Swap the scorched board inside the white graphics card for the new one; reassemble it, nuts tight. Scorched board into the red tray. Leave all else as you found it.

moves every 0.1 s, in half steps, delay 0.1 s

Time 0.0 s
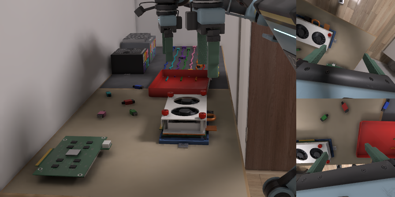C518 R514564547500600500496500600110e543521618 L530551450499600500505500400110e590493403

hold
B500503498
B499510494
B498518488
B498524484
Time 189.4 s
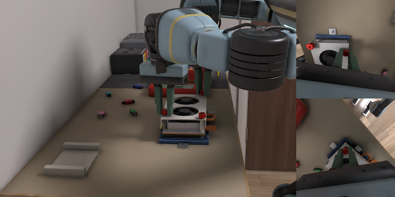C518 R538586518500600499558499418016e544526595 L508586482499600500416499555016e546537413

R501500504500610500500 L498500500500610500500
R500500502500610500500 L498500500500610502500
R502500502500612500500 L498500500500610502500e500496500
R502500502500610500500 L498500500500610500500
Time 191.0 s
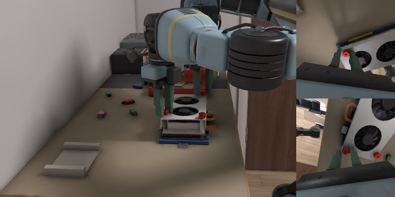C518 R538586518500600500409500458026e545519594 L508586482499600500569501573026e546537413

R500500500500454500500 L500500500500454500500
R500500500500412500500 L500500500500412500500e500496500
R500500500500394498500 L500500502500394500500
R500500500500390500500 L500500500500392500500
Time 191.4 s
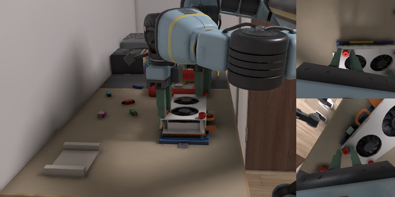C518 R538586518501600500445500416026e545522595 L508585482499600500520500598026e546537413

R500500500500390500500 L500500500500390500500
R500500500500390500500 L500500500500390500500e500496500
R500500500500390500500 L500500500500390500500
R500500500500390500500 L500500500500390500500
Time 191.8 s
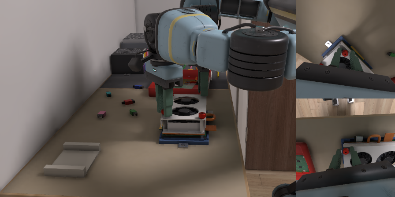C518 R538586518500600500515500401026e545524595 L508586482499600500450499586026e546537413

R500500500500390500500e500506500 L500500500500390500500e500498500
R500500500500390500500 L500500500500390500500
R500500500500390500500 L500500500500390500500
R500500500502390500500 L500502500500390500500
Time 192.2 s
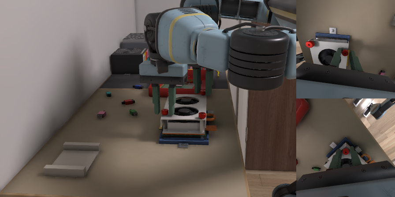C518 R538586518500600500589500454026e544527595 L508586482498600500400498510026e546537413

R500500500500392500500 L500500500500390500500e500496500
R500500500500390500500 L500500500500390500500
R500500502500390500500e500502500 L500500500500390500500
R500500500500390500500 L500500500500390500500
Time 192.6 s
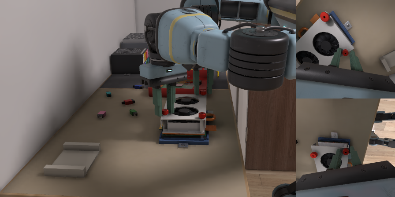C518 R538586518500600500594500535026e544529595 L508586482498600500426499433026e546537413

R500500500500390500500 L500500500500390500500e500496500
R500500500502390500500 L500500500500390500500
R500500500502390500500 L500498500500390500500
R500500500500390498500 L500500500500388500500
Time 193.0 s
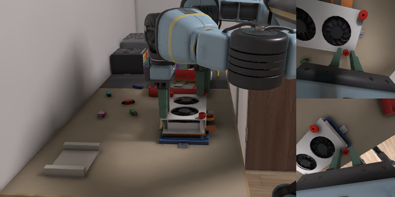C518 R538585518500600500537500593026e544531595 L508585482498600499500499400026e546537414

R500500500500390498500e500502500 L500500500500390500500e500498500
R500500500500390500500 L500500500500390500500
R500500500500390500500 L500500500500390502500
R500500500500390500500 L500502500500390502500e500500500
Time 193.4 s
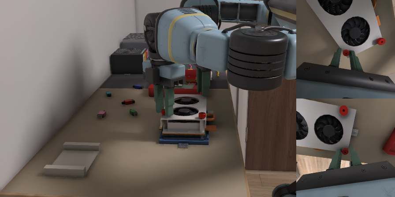C518 R538585518500600500456500590026e544532596 L508586482498600499575501434026e546537414

R500500500500390500500 L500500500502390500500
R500500500500396500500 L500498500502398500500
R500502500500436500500 L500500500500436500500
hold
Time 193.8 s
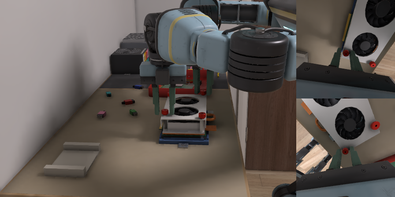C518 R538585518500600499410501543026e544533596 L508585482499600500600501493026e546537413

R500500500500496500500
R500500500500500500483 L500500500500500500483
hold
hold
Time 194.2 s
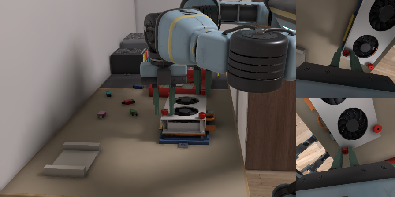C518 R538586518500600499408501540016e544533596 L508585482499600500600501498020e546538414

hold
R498500500500508500500 L498500500500508500500
R498500500500546500500e500490498 L498500500500546500500e502492498
R498500500500588500500 L498500500500588500500
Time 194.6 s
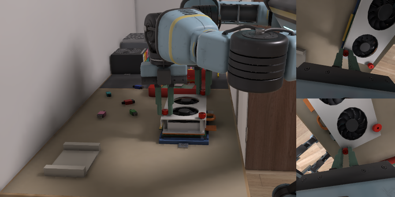C518 R538586518500600499415501553016e544533596 L508586482499600500598501483016e546537414

R498500500500606500500 L498500500500606500500
R498500500500610500500 L498500500500610500500e500498500
R498500500500612500500 L498500500500612500500
R498500500500612500500 L498500500500612500500
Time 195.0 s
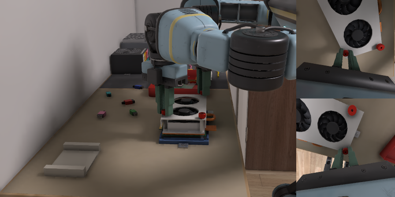C518 R538586518500600499480501598016e544532596 L509586482499600500554500416016e546537413

R498500502500612500500e500488498 L498500500500610500500e502498498
R498500502500612500500 L496500501500610500500
R498500502500612500500 L496500501500612500500
R498500502500610500500 L496500501500610500500e500496500
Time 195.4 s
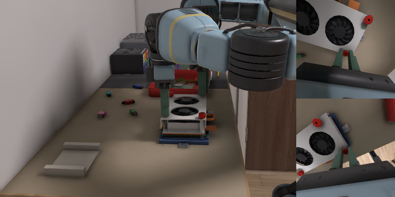C518 R538586518500600499560500580016e544530595 L509586482499600500474499403016e546537413

R498500502500610500500 L496500501500610500500
R498500502500612500500e502484498 L496500501500610500500
R499500504500612500500 L496500501500612500500
R499500504500612500500 L498500502500612502500
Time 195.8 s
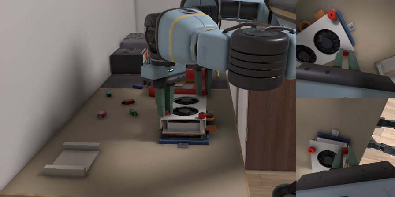C518 R538586517500600499600500509016e544528595 L508586482499600500411499454016e546537413

R499500504502612500500 L498500502500610500500e501498496
R501500504502612500500 L498500502500612500500
R501500504500610500500e502486498 L498500502500612500500
R501500504500612500500 L498500502500612500500
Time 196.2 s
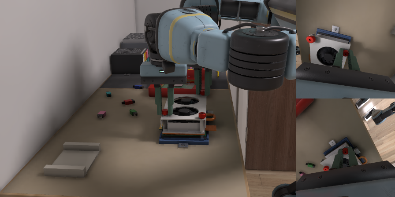C518 R538586518500600499574499432016e544527595 L508586482499600499407499536016e546537413

R501500504500612500500 L498500502500610500500
R501500504502612500500 L498500502500610500500e500496500
R500500502500610500500 L498500502500610500500
R502500502500610500500e502486502 L498500502500612500500
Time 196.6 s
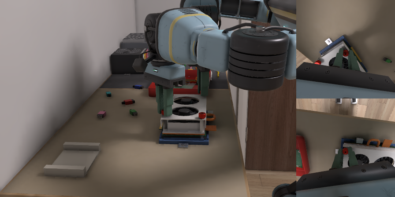C518 R538586518500600499510499400016e545525595 L508586482498600500454500589016e546537413

R502500502500612500500 L500500502500612500500
R502500502500612500500 L500500500500610500500e500498500
R502500502500610500500 L500500500500610500500
R500500502500602500500e503482495 L498500500500604500500
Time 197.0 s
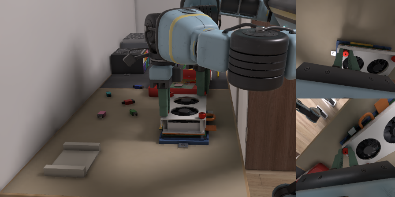C518 R538586518500600500432500427016e545523595 L508586482498600500535501594016e546537413

R500500500500564500500 L498500500500564500500e498498502
R500500500500522500500 L498500500500522500500
hold
hold
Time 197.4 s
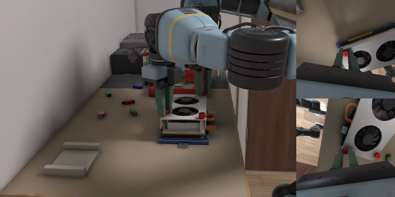C518 R538586518500600500409500458016e545520595 L508586482498600500569501573016e546537413

R500500500500500500510 L500500500500498500510
hold
hold
hold
